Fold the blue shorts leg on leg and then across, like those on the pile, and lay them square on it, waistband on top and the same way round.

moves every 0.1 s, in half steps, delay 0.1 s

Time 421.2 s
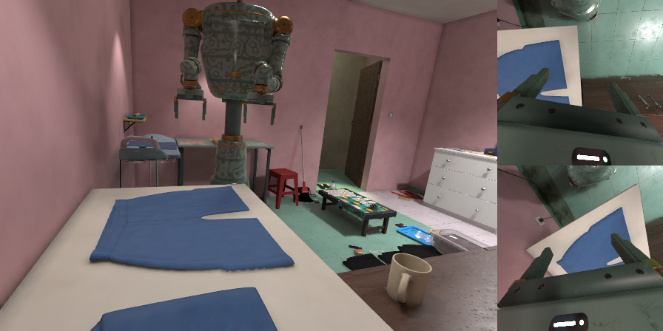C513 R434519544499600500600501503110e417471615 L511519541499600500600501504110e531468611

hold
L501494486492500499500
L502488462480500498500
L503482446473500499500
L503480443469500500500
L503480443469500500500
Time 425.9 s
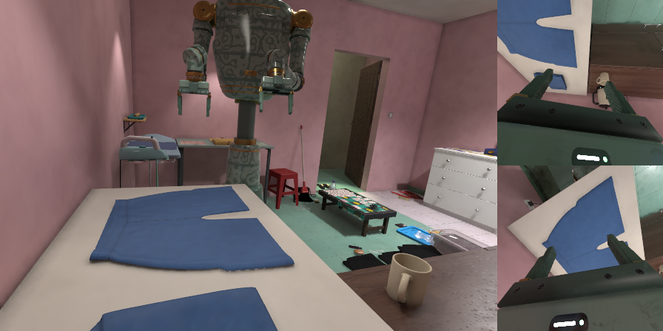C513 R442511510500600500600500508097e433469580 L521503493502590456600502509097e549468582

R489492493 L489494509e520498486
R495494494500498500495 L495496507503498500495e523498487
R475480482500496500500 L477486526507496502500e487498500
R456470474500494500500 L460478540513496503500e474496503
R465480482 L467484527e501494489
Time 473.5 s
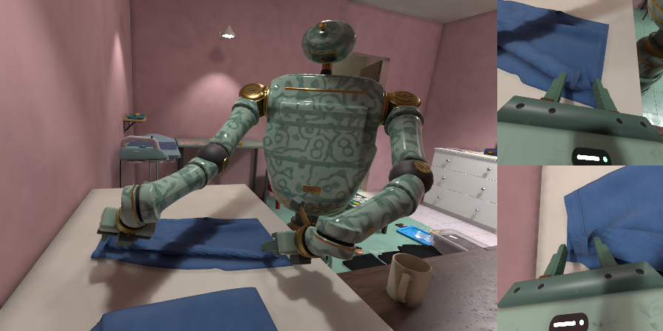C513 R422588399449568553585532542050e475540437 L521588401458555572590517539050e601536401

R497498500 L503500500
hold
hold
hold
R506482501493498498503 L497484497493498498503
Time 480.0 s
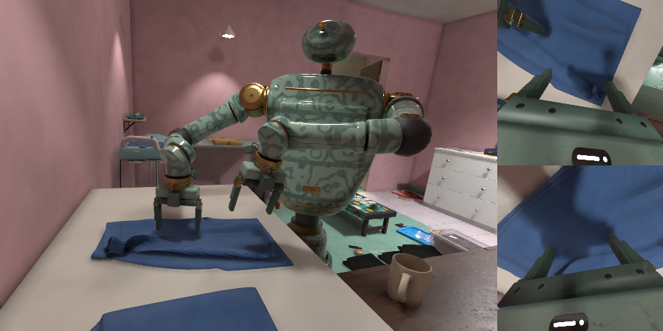C513 R454591420500600500600500496100e438537490 L505569414477596514593517533100e589510395

hold
hold
R500498500
hold
hold
R500500500
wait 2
R501500502
R501502502
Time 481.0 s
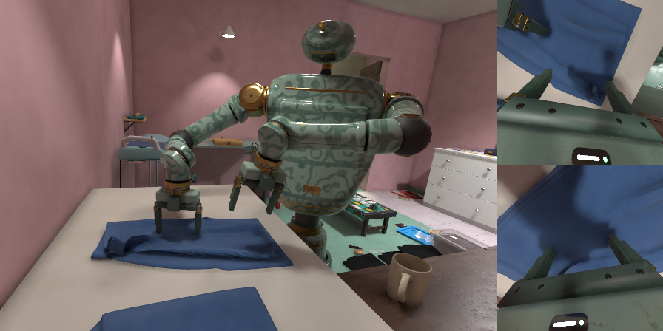C513 R454593420500600500600500496100e439538491 L505569414477596514593517533100e589510395

hold
hold
R500500500
hold
hold
R501500502
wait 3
R500500500
R500502500
hold
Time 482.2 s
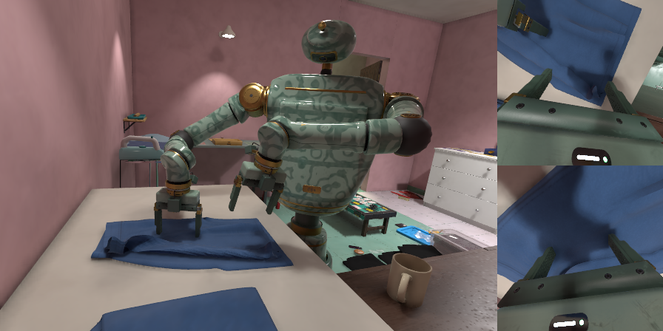C513 R454594420500600500600500496100e439538491 L505569414477596514593517533100e589510395

R501502502
R501502502
R500502500
R500502500
R501502502
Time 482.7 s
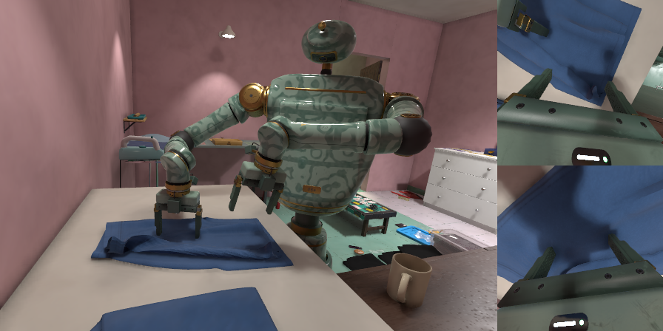C513 R454594420500600500600500496100e439538491 L505569414477596514593517533100e589510395

R501502502
R500502500500498500497
R500504500500498500509
R500504500500500500500
R501498502
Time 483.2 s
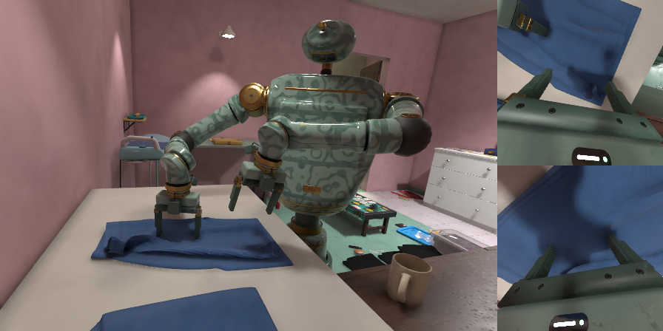C513 R454595420500600500600500497099e440539491 L505569414477596514593517533100e589510395

hold
hold
R500500500
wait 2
R500496500
R500494497
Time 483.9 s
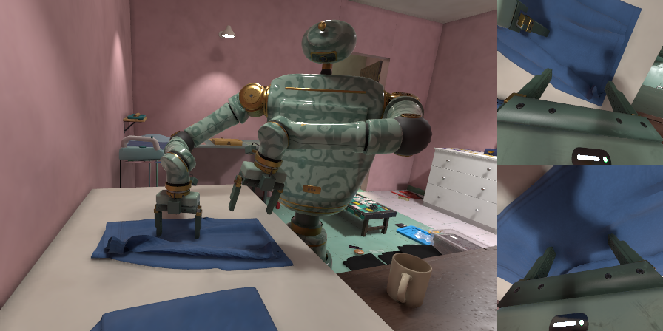C513 R454595420500600500600500496099e439538491 L505569414477596514593517533100e589510395

R501494489
R500498482
R499500477
R499500477
R501498479
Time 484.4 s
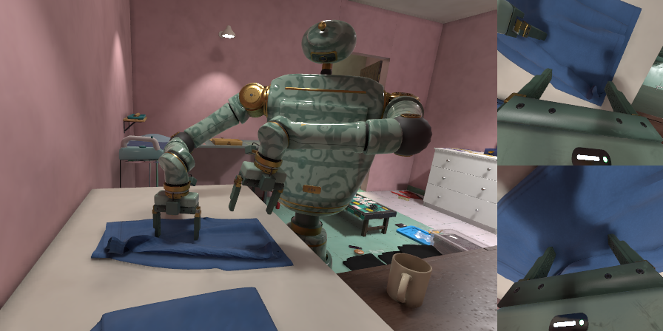C513 R454594416500600500600500496099e441540486 L505569414477596514593517533100e589510395

R501498479
R499500477
R499498477
R499498477
R499500477
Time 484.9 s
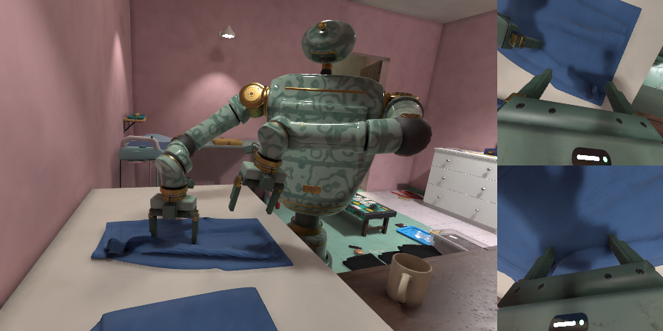C513 R454594410500600500600500496099e443541480 L505569414477596514593517533100e589510395

R499500477
R499498477
R499498477
R499500477
R501500479
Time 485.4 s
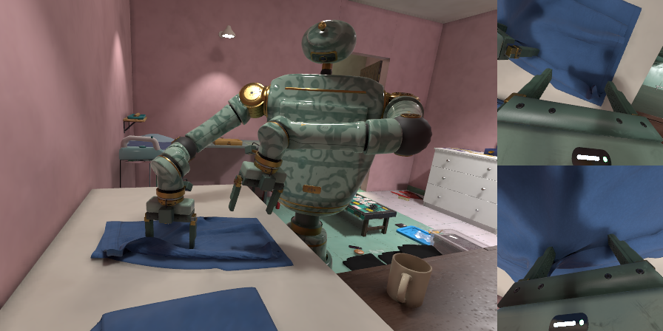C513 R454594403500600500600500496099e445542474 L505569414477596514593517533100e589510395

R499500477
R499500477
R499498480
R500498487
hold
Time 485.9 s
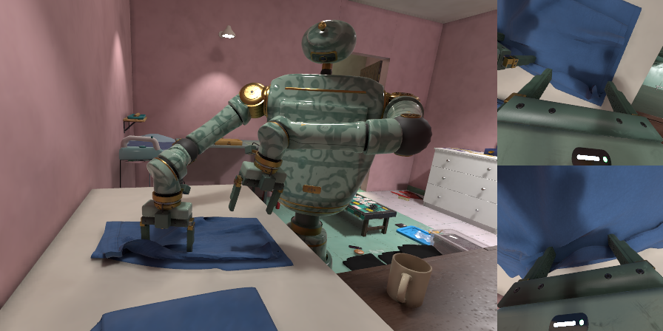C513 R453594398500600500600500496099e447542469 L505569414477596514593517533100e589510395

hold
hold
hold
R501498494
R500494487
R500494484
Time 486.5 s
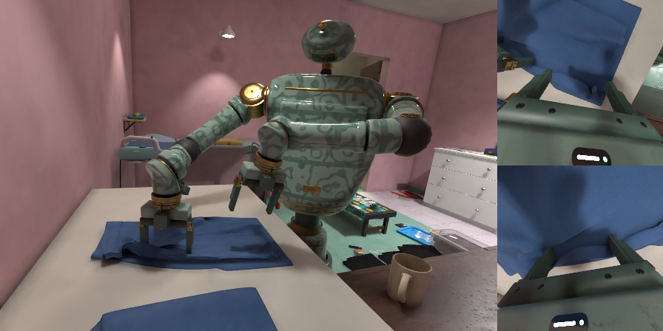C513 R453594396500600500600500496099e448542468 L505569414477596514593517533100e589510395

R502494483
R501496479
R500496474
R500498474
R500498474
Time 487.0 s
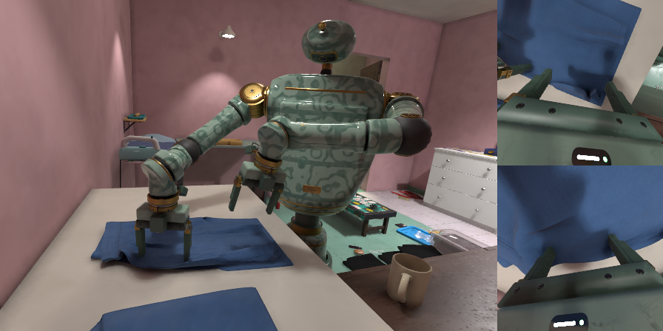C513 R453593390500600500600500496099e450542462 L505569414477596514593517533100e589510395

R500500474
R500498474
R500498474
R500498474498500501500
R500498474
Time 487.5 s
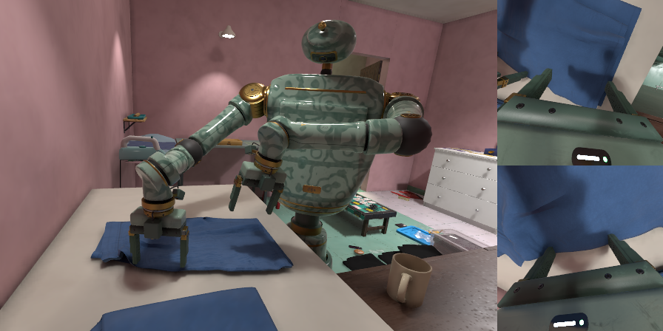C513 R453593383500600500600500496099e454540455 L505569414477596514593517533100e589510395

R500498474
R500498474
R500498474
R500498474
R498496476
